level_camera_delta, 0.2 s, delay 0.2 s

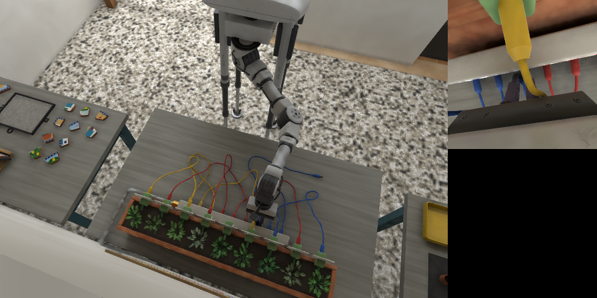R 104 1139 248, -12 91 -40, -95 1 32, 13. Base. Camera 1169, -3 89 46, 100 3 0

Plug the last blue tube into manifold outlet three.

R500500502499500500513
